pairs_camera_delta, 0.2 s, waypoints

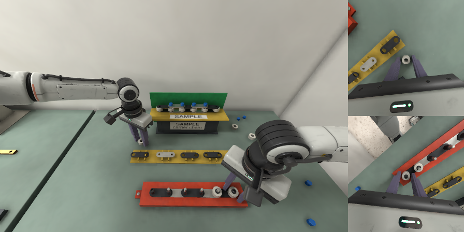R 186 236 401, 0 74 68, -70 -48 53, 36. L -145 110 573, 0 74 67, -86 -34 37, 41. Base. Camera 484, 0 -74 -68

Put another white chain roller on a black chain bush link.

R: position x=+0 y=+0 z=+0 rotation rx=+0.1 ry=+0.0 rz=+0.0 | L: position x=+0 y=+0 z=+0 rotation rx=+0.1 ry=+0.0 rz=+0.0 grip=-26 | base forward=+0 left=+0 turn_left=+0.0
